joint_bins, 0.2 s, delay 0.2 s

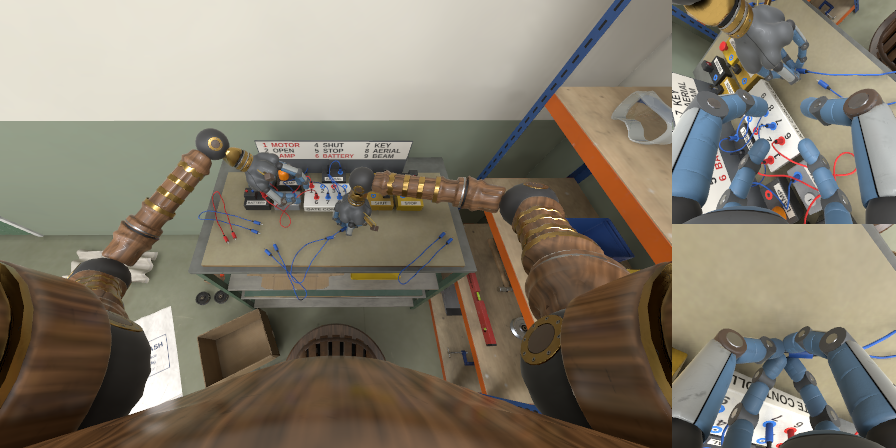R joints 38 63 -109 102 61 -73 -12, 581 -47 71, 0 11 -99, 12 99 11, 8, tips 0 -12 174, 16 -4 176, -3 16 176, -9 0 173. L joints 66 49 -85 108 88 -78 36, 612 135 263, 0 -71 -71, -100 0 0, 58, tips 0 39 179, 39 0 179, 0 -39 179, -39 0 179. Torso joints 572. Base. Head 0 60. Camera 105 5 919, 50 0 -87, 0 -100 0

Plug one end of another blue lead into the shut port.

158 112 139 125 161 143 125 0 128 128 128 128 128 128 128 128 128 128 128 128 113 123 125 124 116 138 136 76 128 128 128 128 128 128 128 128 128 128 128 128 127 128 128 128 128 128
